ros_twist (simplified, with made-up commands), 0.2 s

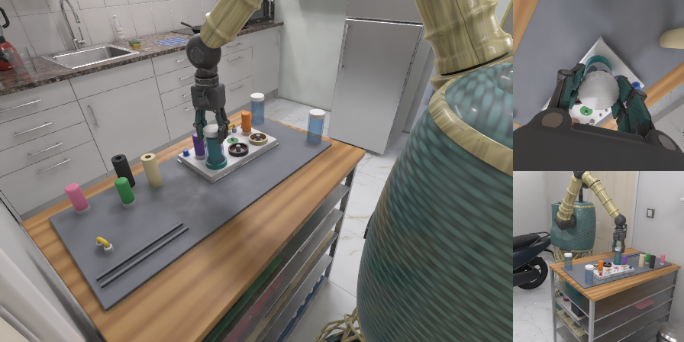R 699 -117 147, 1 2 -100, 96 29 1, 54. Base. Camera 168 403 546, 47 -65 -60, -82 -57 -2

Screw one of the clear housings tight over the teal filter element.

twist: {linear: {x: 0.000, y: 0.001, z: -0.002}, angular: {x: 0.01, y: -0.01, z: -1.99}}
gripper: {position: 0.045}
cmd_vel: {linear: {x: 0.000, y: 0.000}, angular: {z: 0.00}}
